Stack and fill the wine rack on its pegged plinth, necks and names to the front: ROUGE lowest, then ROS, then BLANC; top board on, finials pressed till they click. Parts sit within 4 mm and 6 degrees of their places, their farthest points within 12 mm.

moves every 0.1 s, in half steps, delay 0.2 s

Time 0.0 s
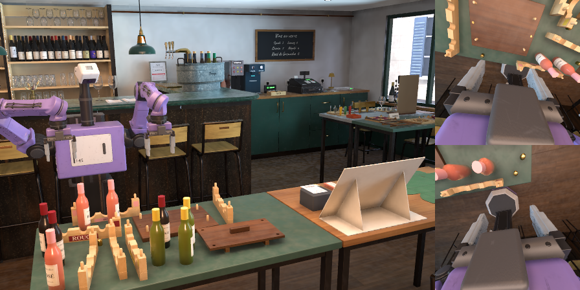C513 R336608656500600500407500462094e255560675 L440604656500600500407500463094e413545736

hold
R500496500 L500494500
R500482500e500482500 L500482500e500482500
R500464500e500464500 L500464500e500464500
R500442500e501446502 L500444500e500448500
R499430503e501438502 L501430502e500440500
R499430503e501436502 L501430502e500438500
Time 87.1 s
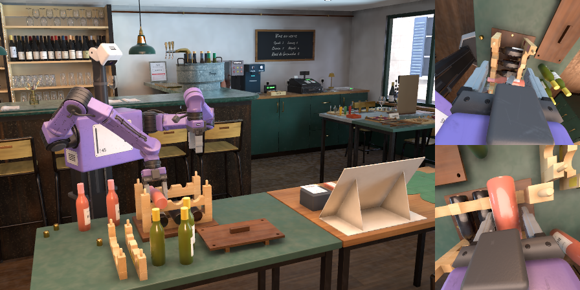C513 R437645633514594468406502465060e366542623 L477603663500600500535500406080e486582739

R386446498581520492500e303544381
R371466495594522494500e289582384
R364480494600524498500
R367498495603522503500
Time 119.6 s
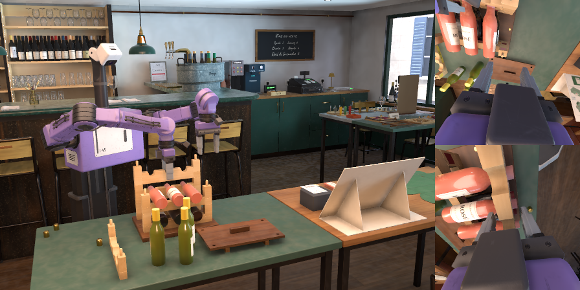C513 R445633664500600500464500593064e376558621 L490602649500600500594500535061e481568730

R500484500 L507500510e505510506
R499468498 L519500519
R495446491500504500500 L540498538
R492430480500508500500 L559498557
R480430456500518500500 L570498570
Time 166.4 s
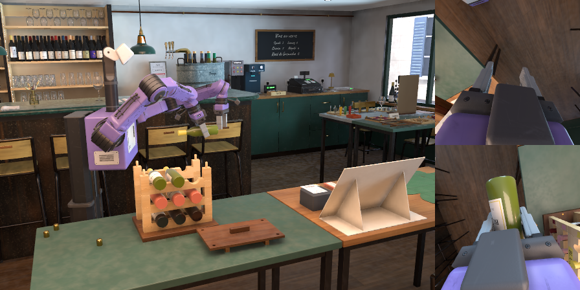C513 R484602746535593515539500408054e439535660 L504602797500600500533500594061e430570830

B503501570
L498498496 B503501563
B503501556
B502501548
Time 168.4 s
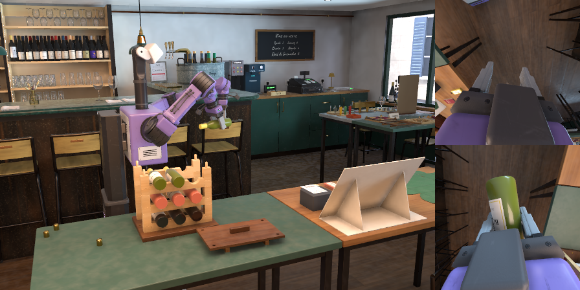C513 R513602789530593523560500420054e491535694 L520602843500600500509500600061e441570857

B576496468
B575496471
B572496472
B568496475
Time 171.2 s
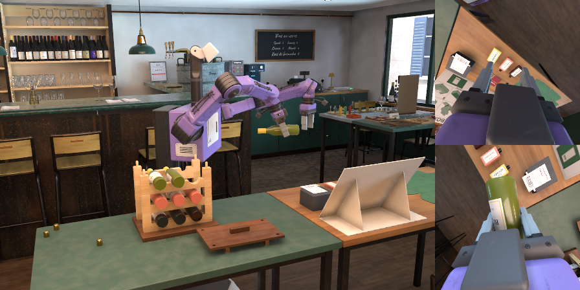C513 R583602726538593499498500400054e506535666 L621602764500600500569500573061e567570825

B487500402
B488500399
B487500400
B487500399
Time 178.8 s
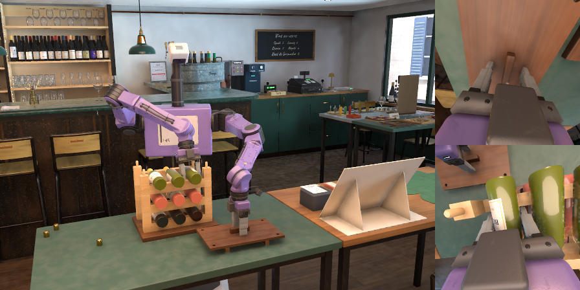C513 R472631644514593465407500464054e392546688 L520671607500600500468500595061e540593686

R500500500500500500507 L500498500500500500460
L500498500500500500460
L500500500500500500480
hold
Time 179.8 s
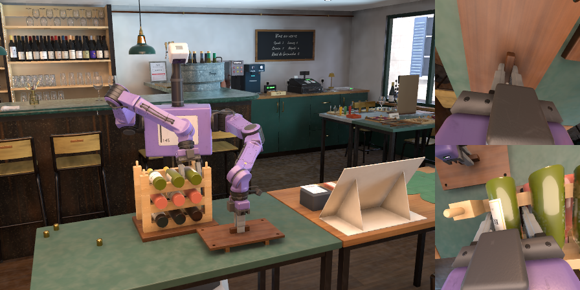C513 R472630644514593465407500464061e391546688 L520671607500600500468500595016e540592686

R449408515504510498500 L498366501
R421410512506516495500 L496346505
R389428503511524494500 L488338508e514424509
R364442498512530494500 L478338514e510426511
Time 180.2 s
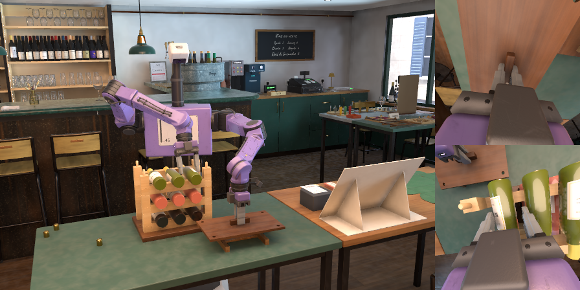C513 R468619646513593465406501467061e385539693 L520657607500600500468500595016e543584687

R349454495514534493500 L462342522e506430512
R342460494514536493500 L449346531
R339466493514536493500 L437350539500498500500
R337472494515536494500 L430352543
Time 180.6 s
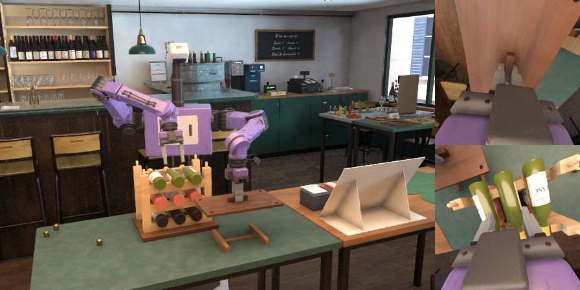C513 R449610646512594469402506481061e367537699 L516634609500600500468500595016e545573689

R334480493515538494500 L423358547
R334486493515538494500 L418366549e475432513
R334494492515538494500 L408388557e474440511
R334498492514538497500 L397412562500498500500e474448511
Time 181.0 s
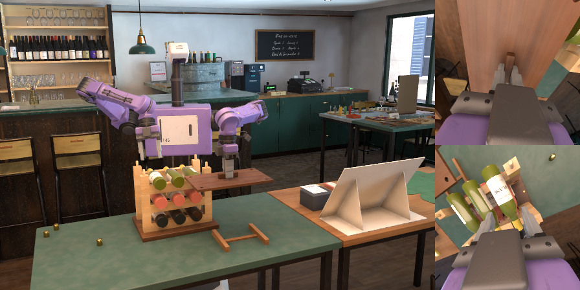C513 R426606644510596474401511500061e350540708 L506613615500600500467500594016e543562691

R334500492514538497500 L382442572e471454508
R334502492514538497500 L370466579e467460506
R334506492514538497500 L362486585e461466502
R335512491512538498500 L358498587e454470499
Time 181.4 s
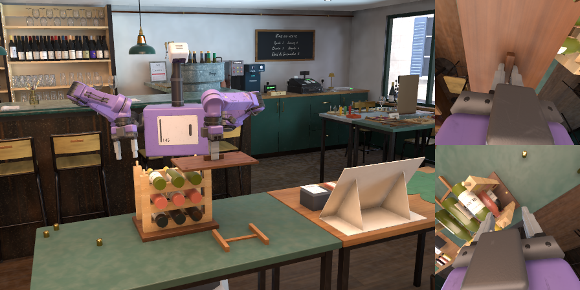C513 R402605643509597479403513519061e338546717 L492600624500600499466501594016e539554693

R342528491513540500500 L358506587503498501500e446474496
R352548493513540500500 L362512585e441476495
R367576495513540500500 L374518579e440482493
R378598495513540500500 L389522569e445486495
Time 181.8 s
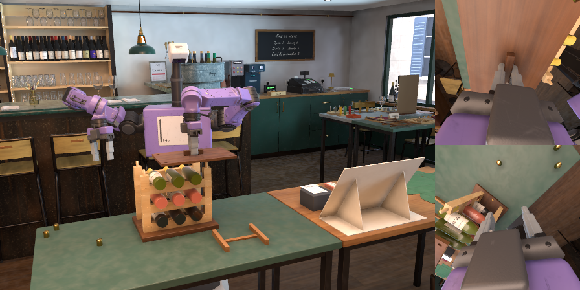C513 R378607642507598484409513538061e331552723 L471600637500600500465500594016e532550692

R387616495513538503500 L417522552500500500500e459494494
R393624494513538503500 L444520536
R396628495513538503500 L470512520
R399630496511538503500
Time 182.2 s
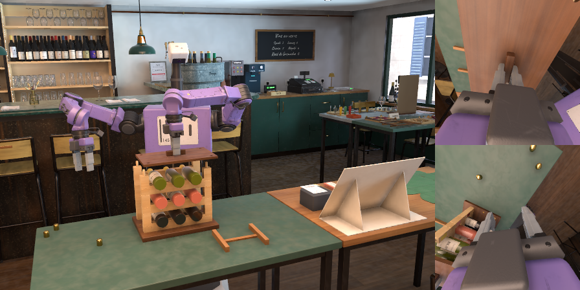C513 R360621641505599489418510557061e327559724 L454603646501600500465500594016e525549691

R397630497511538503500
R398628499508538503500
R402622499508538503500
R411612497508534503500 L500498500
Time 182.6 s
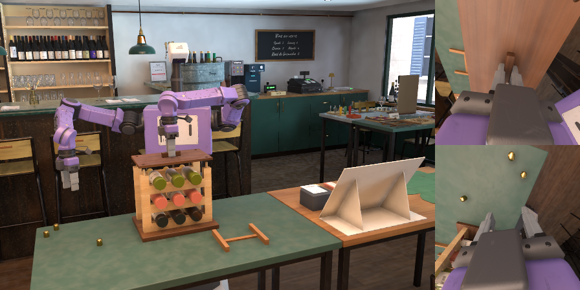C513 R345640640502600495431505572061e325565722 L452604648500600500465500594016e524549691

R428590497506528503500
R449566497504520503500
R470538498
R484518499501506502500
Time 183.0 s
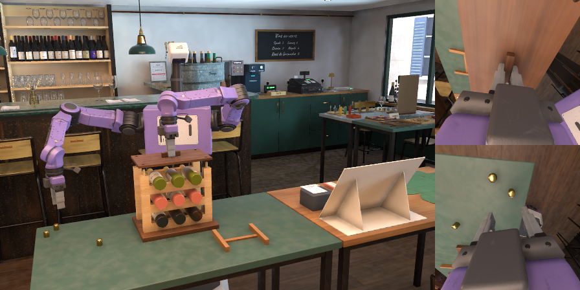C513 R332657639501600499444501583061e326570717 L452604648501600500465500594016e524549691

hold
hold
hold
hold
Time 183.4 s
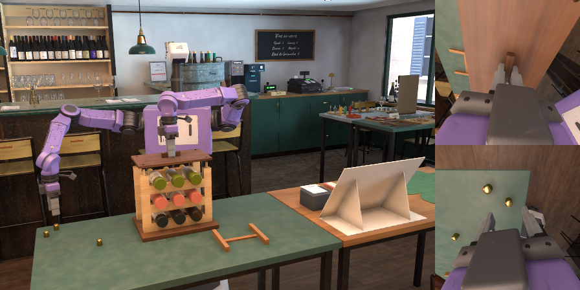C513 R329660639500600500447500585061e327571716 L452604648501600500465500594016e524549691

R501508502500500500496 L501502502
R501522502 L501506502
R500542504 L501512502
R499560503 L500518500
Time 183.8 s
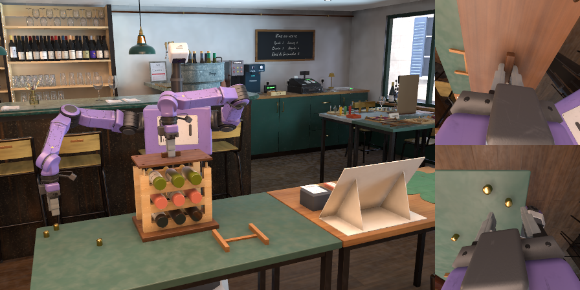C513 R329661639500600500447500585057e327571716 L452605648500600500465500594016e524549691

R500572504 L500522500500498500500
R499572503 L500526500
R499564503 L500528500
R500554504 L503528501
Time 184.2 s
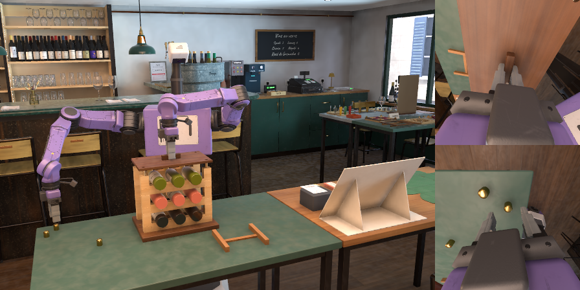C513 R329670640500600500447500585057e328574713 L452608648500600500464500593016e524550690

R500540504 L501526502
R499528503 L501520502
R500518500 L500512500
hold
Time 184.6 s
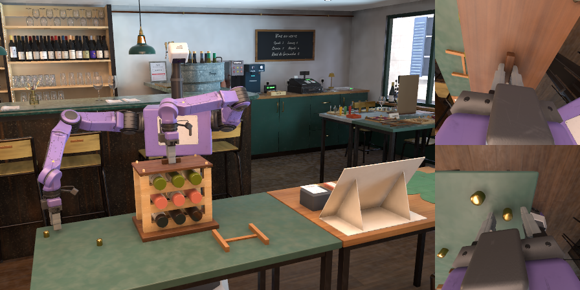C513 R329678640500600500447500585057e328577711 L452612648500600500464500593016e524552690

L501502502500500500500
R500500500
hold
hold
R501498502500500500460 L501504502500500500518
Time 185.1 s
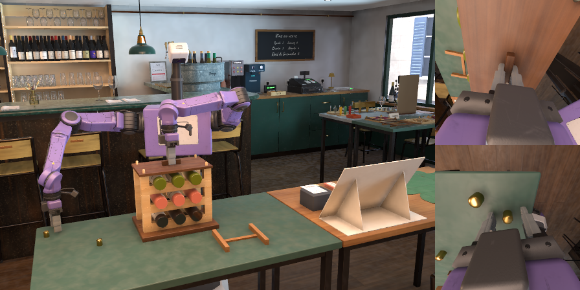C513 R329679640500600500447500585057e329578710 L452613648500600500464500593016e524552690

R501498502500500500460
R501500502500500500460
R500500500500500500479 L502500499
R500498500 L502496499
R500486500 L502484499
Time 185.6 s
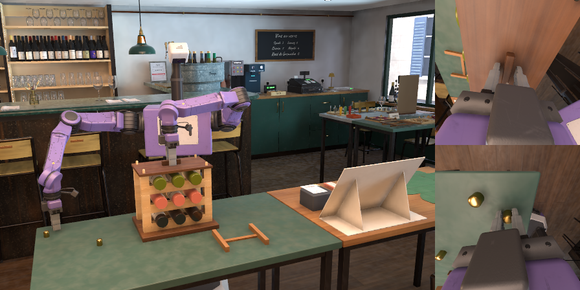C513 R329679640500600500447500585021e329578710 L452613648500600500464500593034e524552690

R500468500 L504470498500498500500
R500434500 L516452492500494500500e507486510
R503404501 L535442484500490500500
R511374503 L567446468500482500500
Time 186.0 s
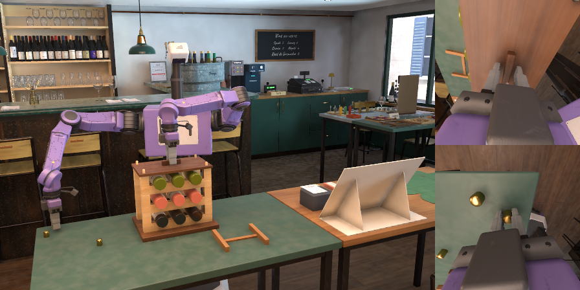C513 R329676640500600500447500585021e328576712 L452610648500600500463500593034e525550690

R522360507 L596456455500474500500
R544358511500498500500e490450546 L621470442500466500500e562498520
R566362518 L635480435500462500500e566506518
R586368523502496499500 L640486432500460500500e565512516
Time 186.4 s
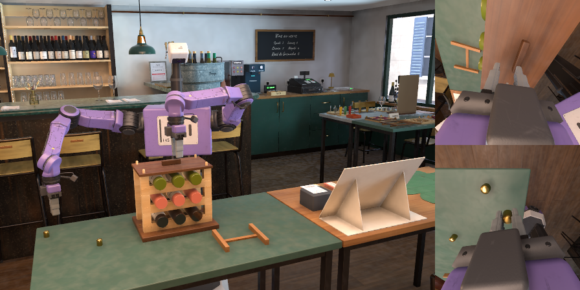C513 R331657641500600499447501585021e325570719 L463603642500600500453500588034e530548693

R601374526 L642488431500460500500
R608378530503496501500 L637490434500462500500
R612380530503496501500 L626492439500466500500
R612380530 L601494452500472500500
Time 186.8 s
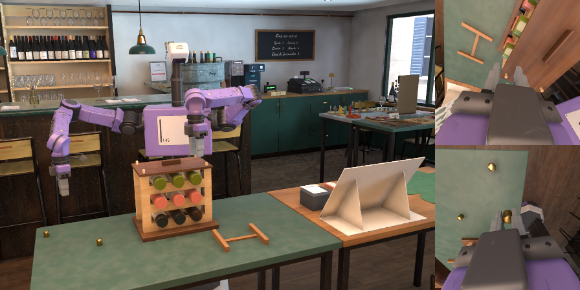C513 R344638644500600499446501584021e325563724 L484601632500600500437500577034e539550695

R614382529500494500500 L575496466500480500500
R617386530 L545496479
R620394532502494499500 L523498488499494498500
R627412533 L509498495
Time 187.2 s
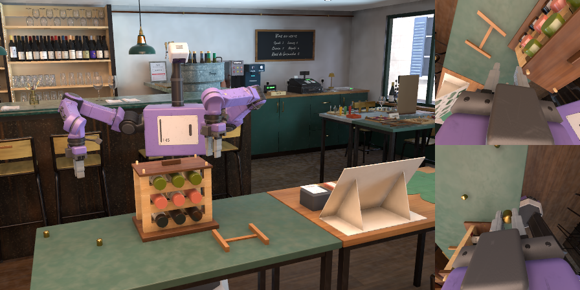C513 R361620648500600499444500583021e328555725 L497600625499600501427499569034e542551696

R637432535502496499500
R648458538502496499500
R655478539
R661492541501494497500
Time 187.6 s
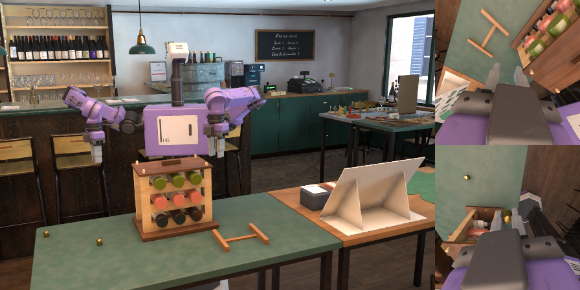C513 R380609652499600500442500581021e334547722 L499600625500600500427500568034e542551696

R663498542
R666500542501494497500
R666502542
R668502541499496498500
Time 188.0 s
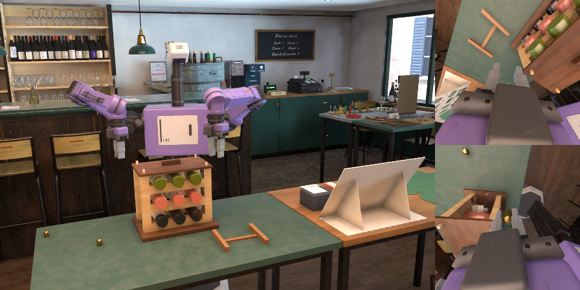C513 R403607658499600500440500580021e343542715 L499600625500600500427500568034e542551696

R668500541499496498500
R666498542501494497500
R666496542501494497500e616474449
R666496542e623478454
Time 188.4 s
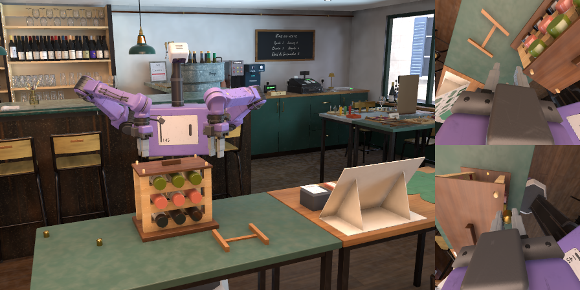C513 R427607664499600499438500579021e357537706 L499600625500600500427500568034e542551696

R666494542501496497500e629482462
R666492542501496497500
R663492542501494497500
R651496539
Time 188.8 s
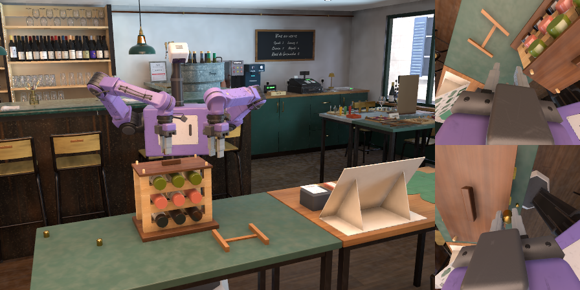C513 R450606670499600500437500577021e375533700 L499600625500600500427500568034e542551696

R633502535
R600506527
R568508519501498497500
R540508511
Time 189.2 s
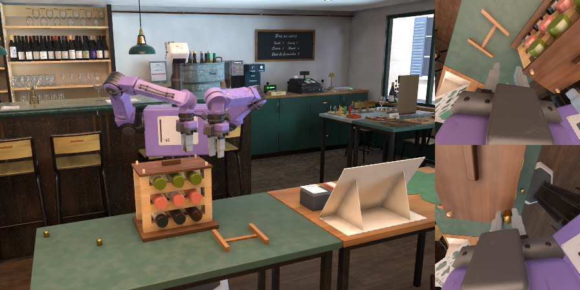C513 R471606675499600500435500576021e392534697 L499600625500600500427500568034e542551696

hold
hold
hold
R501500502
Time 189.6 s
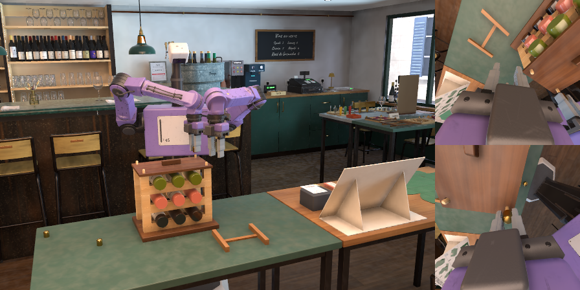C513 R476607676500600500435500576021e396535697 L499600625500600500427500568034e542551696

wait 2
R500502500
R500508500
R499514498
R497520499
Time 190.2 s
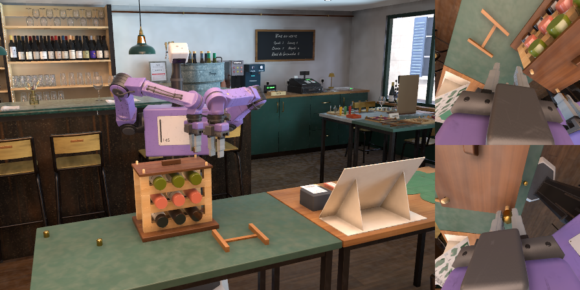C513 R476607676500600500435500576021e396535697 L499600625500600500427500568034e542551696

R497524499
R498526501
R500524500
R500522500
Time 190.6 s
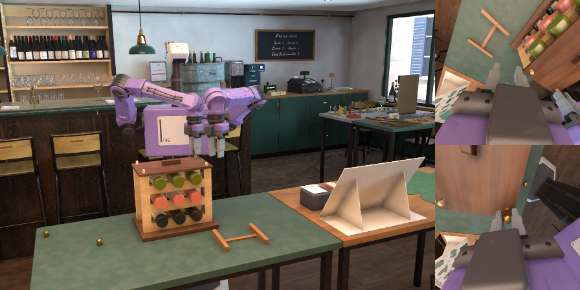C513 R476610676500600500435500576021e396536696 L499600625500600500427500568034e542551696

R500514500
hold
hold
hold
